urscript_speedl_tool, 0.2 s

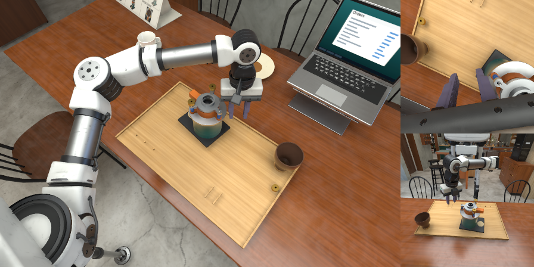R 105 589 414, 3 99 -16, -100 4 3, 32. Base. Camera 1537, -2 86 51, 100 2 0

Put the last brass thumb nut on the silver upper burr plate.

speedl(in_tool([0.150, -0.100, 0.159, 0.39, 0.20, -1.34]), a=5)
rq_move(162)
set_base([0.000, 0.000, 0.00])
